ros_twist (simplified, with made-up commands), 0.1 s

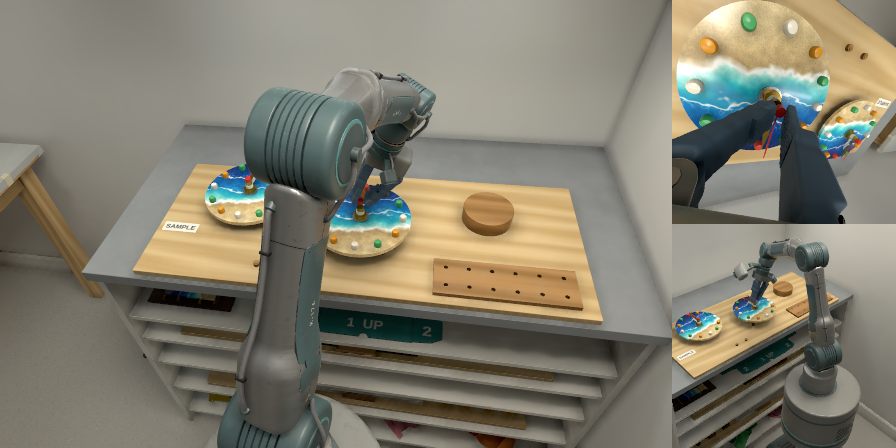R 535 -26 122, -1 36 -93, -5 93 36, 12. Base. Camera -201 -171 789, 68 19 -71, 21 -98 -5

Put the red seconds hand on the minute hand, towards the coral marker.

twist: {linear: {x: 0.000, y: 0.000, z: 0.000}, angular: {x: 0.00, y: 0.00, z: 0.00}}
gripper: {position: 0.012}
cmd_vel: {linear: {x: 0.000, y: 0.000}, angular: {z: 0.00}}
